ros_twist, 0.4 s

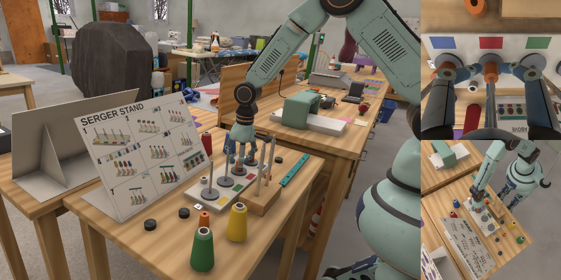R 453 89 59, 0 1 -100, 44 90 1, 37, tips 0 -27 146, 23 14 147, -23 13 146. Camera 38 811 505, 55 -73 -41, -78 -62 5

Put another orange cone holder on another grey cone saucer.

twist: {linear: {x: -0.007, y: -0.019, z: 0.085}, angular: {x: 0.00, y: 0.00, z: 0.09}}
gripper: {position: 0.038}
thumb: {thumb_x: 0.000, thumb_y: 0.000, thumb_z: 0.000}
index: {index_x: 0.000, index_y: 0.000, index_z: 0.000}
middle: {middle_x: 0.000, middle_y: 0.000, middle_z: 0.000}
